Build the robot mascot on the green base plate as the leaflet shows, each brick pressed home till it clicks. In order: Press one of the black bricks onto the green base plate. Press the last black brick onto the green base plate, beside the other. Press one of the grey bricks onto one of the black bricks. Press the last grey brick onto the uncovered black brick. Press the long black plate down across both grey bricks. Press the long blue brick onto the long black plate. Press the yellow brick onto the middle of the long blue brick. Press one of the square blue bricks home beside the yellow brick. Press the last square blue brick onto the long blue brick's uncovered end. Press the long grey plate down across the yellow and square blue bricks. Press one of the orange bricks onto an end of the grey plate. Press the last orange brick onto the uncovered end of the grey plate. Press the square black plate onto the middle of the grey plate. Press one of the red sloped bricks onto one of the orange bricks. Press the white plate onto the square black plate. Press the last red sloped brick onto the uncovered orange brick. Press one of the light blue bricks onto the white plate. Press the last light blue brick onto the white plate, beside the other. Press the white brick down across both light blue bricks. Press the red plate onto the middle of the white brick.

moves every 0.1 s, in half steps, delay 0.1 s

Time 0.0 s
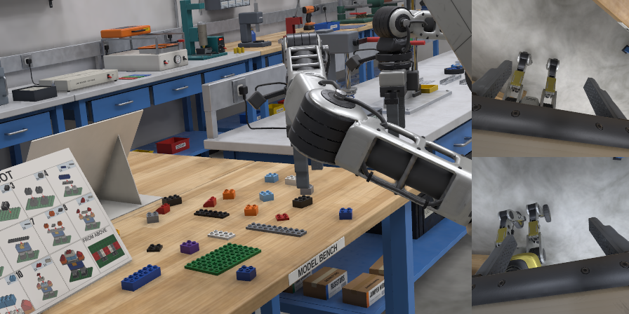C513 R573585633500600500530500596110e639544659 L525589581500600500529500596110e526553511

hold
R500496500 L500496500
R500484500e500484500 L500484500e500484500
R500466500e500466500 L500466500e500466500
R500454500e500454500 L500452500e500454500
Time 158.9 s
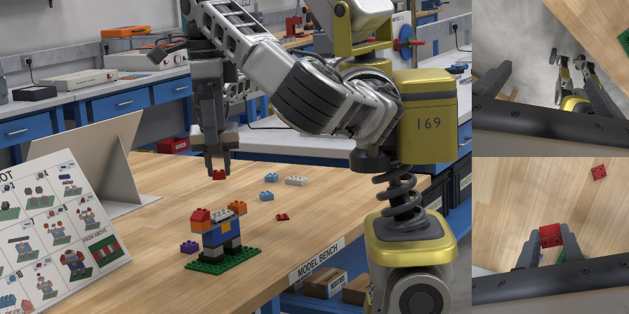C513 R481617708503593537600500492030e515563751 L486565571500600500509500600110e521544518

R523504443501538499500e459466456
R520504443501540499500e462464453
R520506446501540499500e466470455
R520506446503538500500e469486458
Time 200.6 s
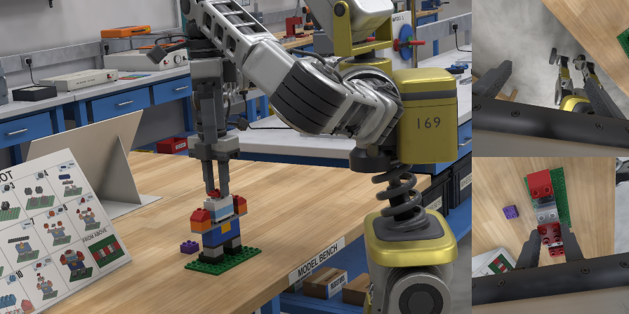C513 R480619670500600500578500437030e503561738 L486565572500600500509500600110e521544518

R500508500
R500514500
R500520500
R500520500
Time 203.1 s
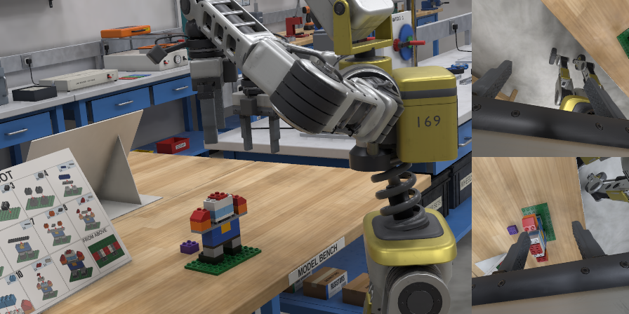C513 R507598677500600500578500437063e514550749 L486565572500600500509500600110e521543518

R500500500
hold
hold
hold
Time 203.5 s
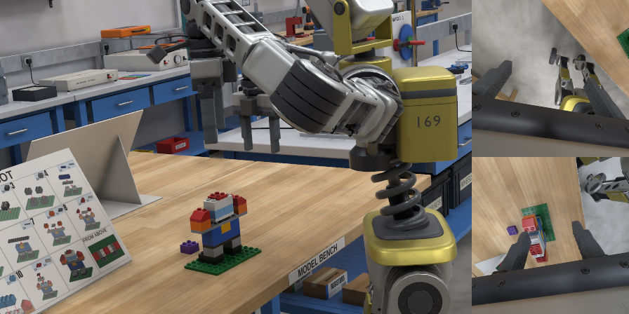C513 R507598677500600500578500437063e514550749 L486565572500600500509500600110e521543518

hold
hold
hold
hold
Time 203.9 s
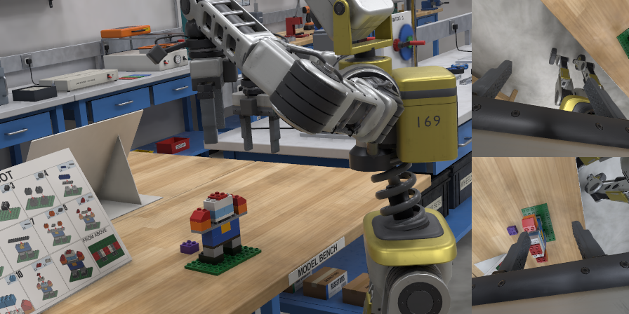C513 R507598677500600500578500437063e514550749 L486565572500600500509500600110e521543518

done
